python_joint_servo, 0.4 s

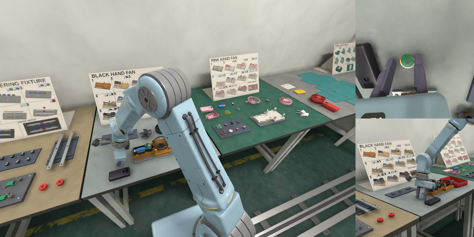R joints -22 32 12 109 13 37 88, 466 311 14, -3 34 -94, 99 10 0, 34. Torso joints 389. Base. Camera 20 158 584, 71 -24 -66, -32 -95 0
arm.servo_j([-0.384, 0.567, 0.208, 1.908, 0.224, 0.642, 1.536])
arm.gripper.move(0.034)
torso.move(0.389)
base.move(0.000, 0.000, 0.000)

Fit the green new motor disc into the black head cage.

arm.servo_j([-0.386, 0.562, 0.209, 1.922, 0.230, 0.631, 1.537])
arm.gripper.move(0.035)
